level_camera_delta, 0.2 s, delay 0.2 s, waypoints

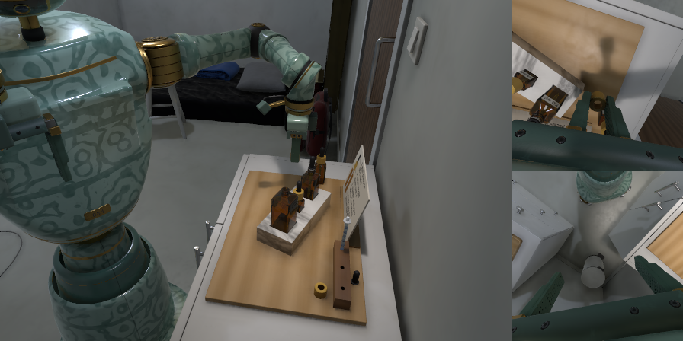R -314 286 379, 0 100 0, 76 0 66, 110. L 101 482 784, 0 100 -1, 13 1 99, 23. Base. Camera 600, 0 56 83, 100 0 0

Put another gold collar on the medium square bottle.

R500500499 L520430440501452500478 B500500500
